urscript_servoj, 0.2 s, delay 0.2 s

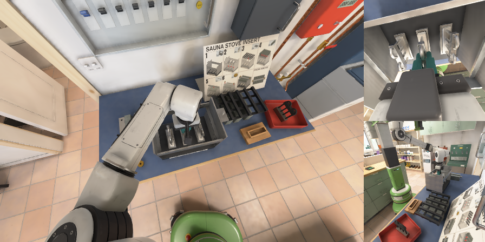R joints -84 67 101 103 -65 -86 -36, 692 187 137, 0 0 -100, 25 -97 -1, 13. Torso joints 534. Camera 502 197 651, 41 1 -91, 3 -100 0
servoj([-1.4733, 1.1723, 1.7588, 1.7932, -1.1364, -1.4925, -0.6299])
rq_move(219)
set_torso([0.534])

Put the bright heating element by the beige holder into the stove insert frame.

servoj([-1.4740, 1.1672, 1.7631, 1.7883, -1.1304, -1.4880, -0.6267])
rq_move(238)
